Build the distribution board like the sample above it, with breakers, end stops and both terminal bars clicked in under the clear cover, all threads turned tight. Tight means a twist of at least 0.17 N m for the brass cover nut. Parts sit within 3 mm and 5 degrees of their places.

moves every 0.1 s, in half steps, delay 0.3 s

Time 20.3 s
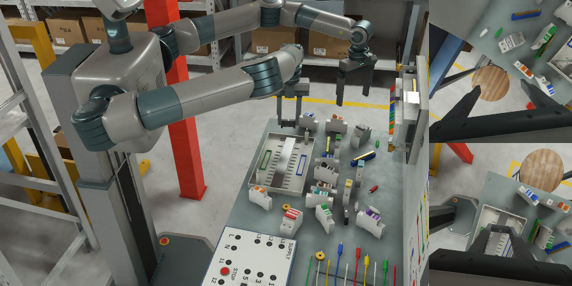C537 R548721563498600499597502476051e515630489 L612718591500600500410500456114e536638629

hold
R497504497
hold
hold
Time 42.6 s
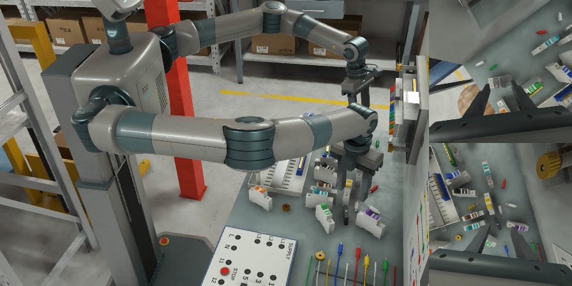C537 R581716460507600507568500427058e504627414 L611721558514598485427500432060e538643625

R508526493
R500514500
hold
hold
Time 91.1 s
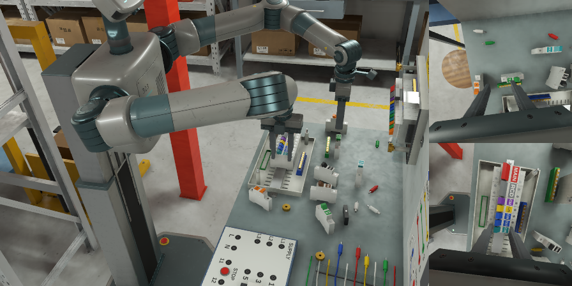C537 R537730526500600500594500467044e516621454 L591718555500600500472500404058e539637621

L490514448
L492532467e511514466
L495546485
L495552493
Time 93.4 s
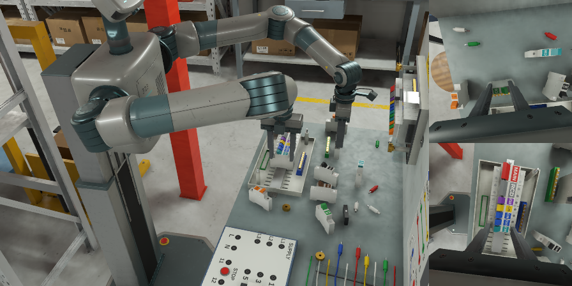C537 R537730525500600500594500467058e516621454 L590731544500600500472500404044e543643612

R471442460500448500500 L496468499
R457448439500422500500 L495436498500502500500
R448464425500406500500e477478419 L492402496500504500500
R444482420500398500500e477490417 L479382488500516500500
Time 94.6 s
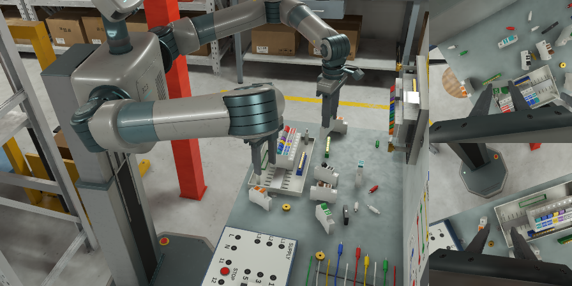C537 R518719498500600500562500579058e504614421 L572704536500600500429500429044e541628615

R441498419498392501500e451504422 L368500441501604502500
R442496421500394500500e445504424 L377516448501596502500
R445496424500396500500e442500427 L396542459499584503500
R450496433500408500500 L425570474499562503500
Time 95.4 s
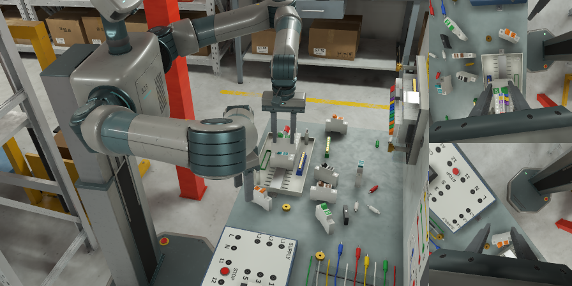C537 R500718472500600501448499585058e487613395 L535711519500600500404500529044e545633603

L499526504
hold
hold
hold
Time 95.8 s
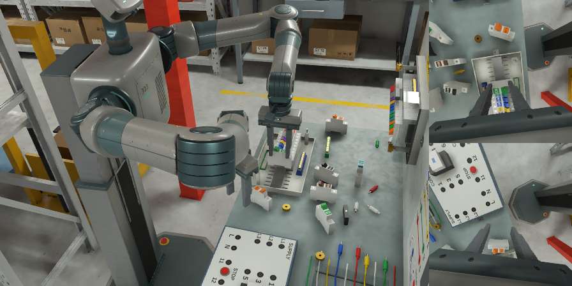C537 R498718468499600500435499576058e485614393 L534723520499600500406499533044e545640603

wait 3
R499500503 L499498503
hold
hold
R499498503
hold
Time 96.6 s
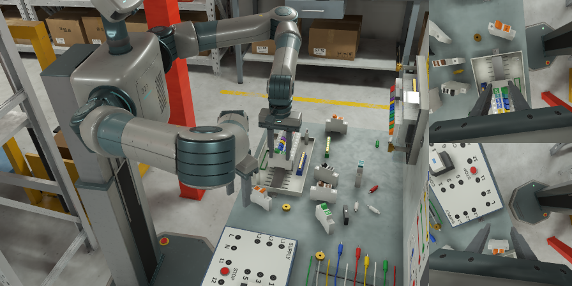C537 R498718468499600500435499576058e485614393 L534724520499600500406499533044e545641603

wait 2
L501508508499500498500
L505520513
L503528514499500498500
L501530508e499514504
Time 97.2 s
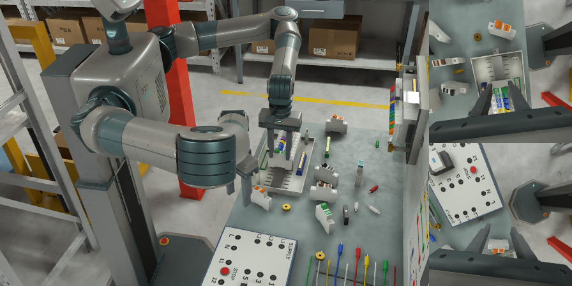C537 R498718469499600500435499576058e485614394 L534724521500600500406500533044e545641603

L499528504
L498528501
L498526501
L498530501
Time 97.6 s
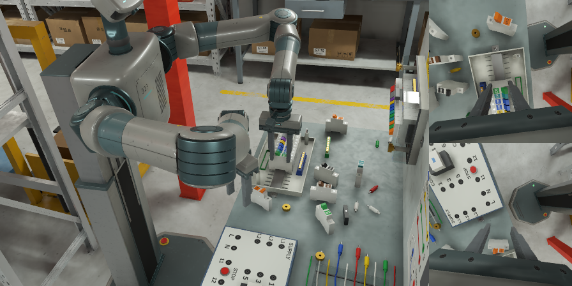C537 R498718469499600500435499576058e485614394 L535729522500600500406500533044e544643604

hold
hold
L496518501
L496508501
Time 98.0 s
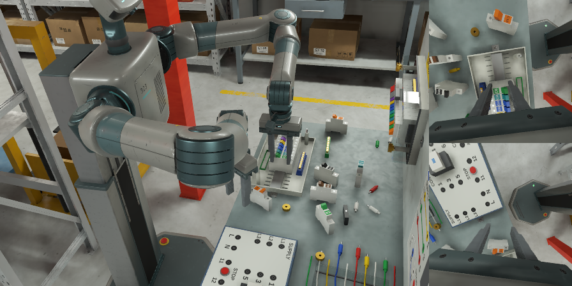C537 R498718469499600500435499576058e485614394 L535730522501600500406501533044e545644604

L496500501
L496496501
L496494501
hold
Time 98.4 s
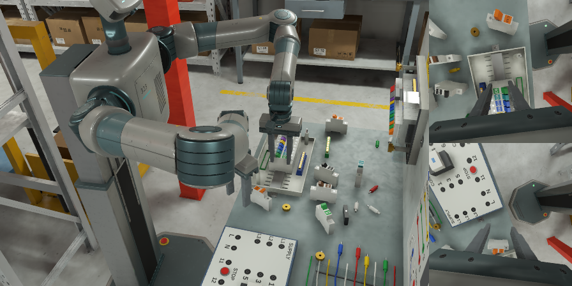C537 R498718469499600500435499576058e485614394 L535730522501600500406500533044e545644604

hold
hold
L498494501500500500514
hold
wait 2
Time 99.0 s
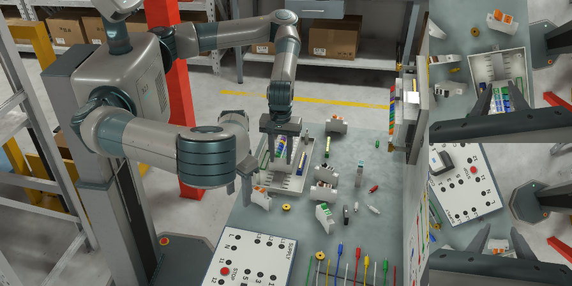C537 R498718469499600500435499576058e485614393 L535730522501600500406501533044e545644604

hold
hold
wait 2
L498492501
L496474501
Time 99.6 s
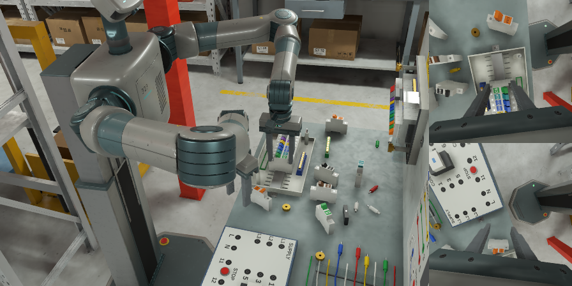C537 R498718469499600500435499576058e485614394 L535729522501600500406501533058e545643604

L506448498499494498500
L524424496496482495500
L551424488495462491500
L578446481491442486500e499470503
L599472475488428485500e501484496
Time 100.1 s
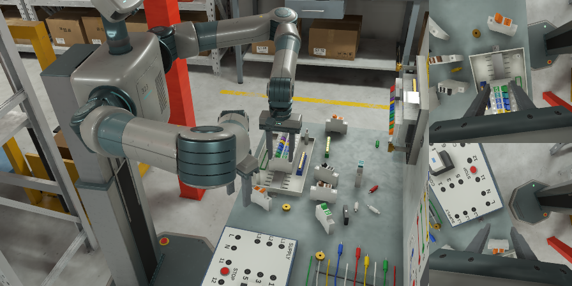C537 R498718469499600500435499576058e485614394 L536724522501600500405501531058e544639605

L609488474486422484500
L614494474481418483500
L613496472479418482500
L614496474477418483500
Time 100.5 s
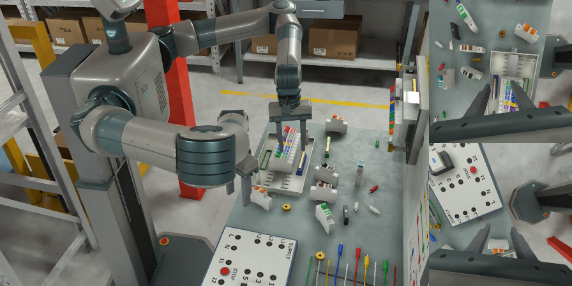C537 R498718469499600500435499576058e485614394 L549716519509600496400509498058e544635605

L613496472475420483500
L613498472471422485500
L613498472469422485500e504524482
L608502474468426488500
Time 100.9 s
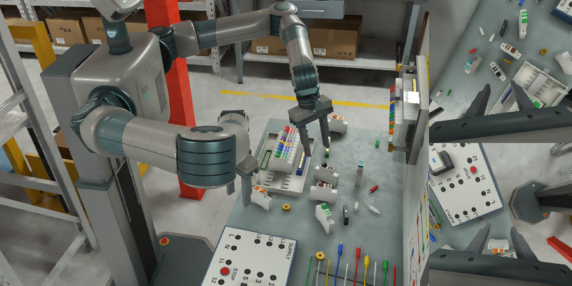C537 R498718469499600500435499576058e485614394 L569715514521598492414514451058e545638603

L602508476469430490500
L581518482474444492500
L549528489483466493500
L523528494492484494500
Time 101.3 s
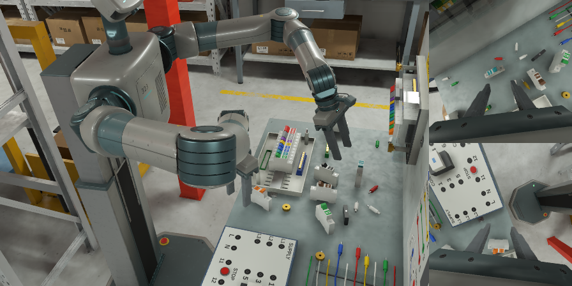C537 R498718469499600500435499576058e485614394 L588715509532594487446507416058e545642599

L506520500
L500508500
hold
hold
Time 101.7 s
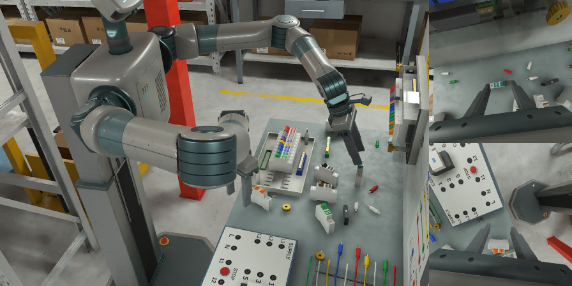C537 R498718469499600500435499576058e485614394 L597720507537592486464500407058e546647598

hold
L503508501
L509520501
L515530499
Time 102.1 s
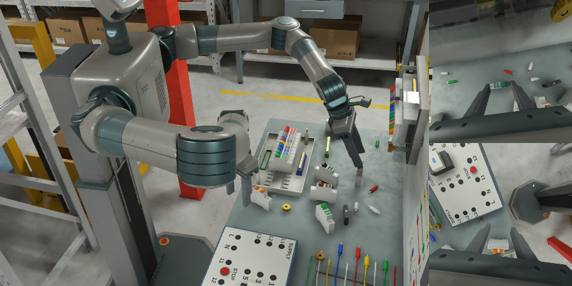C537 R498718469499600500435499576058e485614394 L597721507538591486464500407058e546647598

L516536496
L515536495
L511532494
L508520497
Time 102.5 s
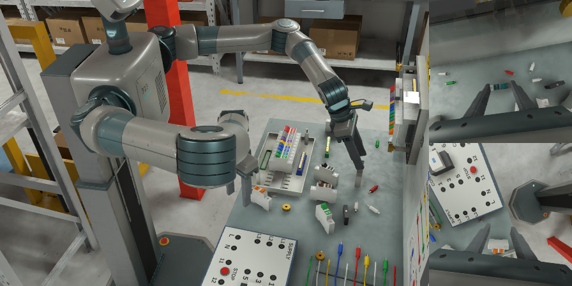C537 R498718469499600500435499576058e485614394 L599725507538592486464500407058e546650596

hold
L501500502
hold
L498498501500500500473
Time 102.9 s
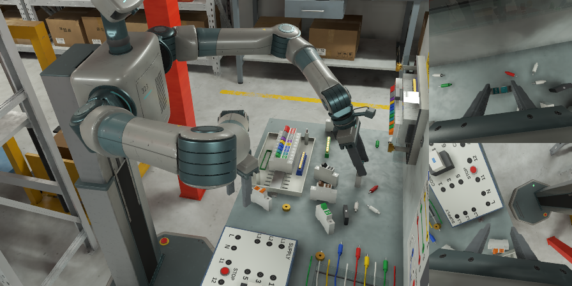C537 R498718469499600500435499576058e485614394 L601730506538592486464500407058e546653595

hold
hold
hold
hold
hold
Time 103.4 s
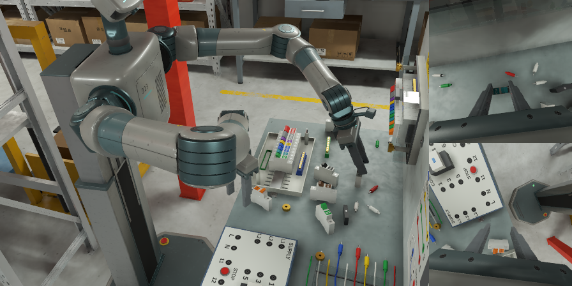C537 R498718469499600500435499576058e485614394 L601730506538592486464500407044e546653594

L498478501
L496456501
L492422501500504500500e501454510
L480400503500510500500e500442519
L453392504500528500500e498440537
L423402504500548500500e492448554
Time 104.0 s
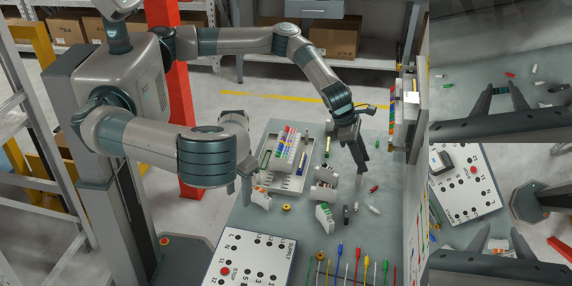C537 R498718469499600500435499576058e485614394 L601724506538591485463500407044e546650595

L395432508500568500500
L374458509499580503500
L362480511499588503500
L355492511501590502500
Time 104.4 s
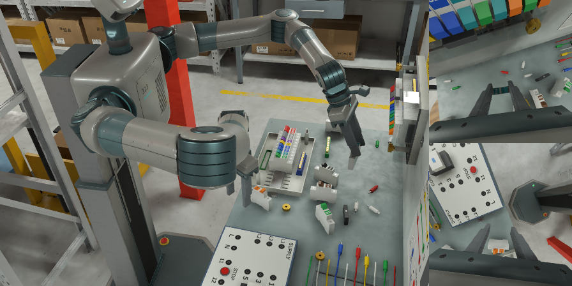C537 R498718469499600500435499576058e485614393 L590708507534591477443501418044e545640604

L354498514501592502500e481506560
L352500513501592502500e483506548
L350500515499592503500e487510541
L353502517499592503500e490514531
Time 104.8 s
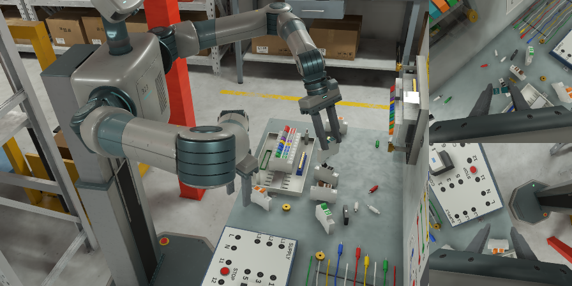C537 R498718469499600500435499576058e485614393 L567706509518591464410501456044e541640617

L361516520499586503500e491520522
L376536521501578502500
L411562519501556502500
L448578516501534502500
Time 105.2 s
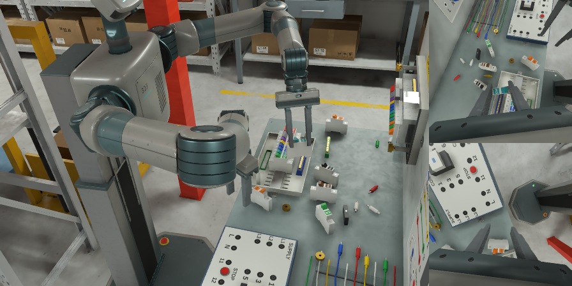C537 R498718469499600500435499576058e485614394 L543706511497591460400500507044e539642623

L477574513
L492558507
L498534505
hold
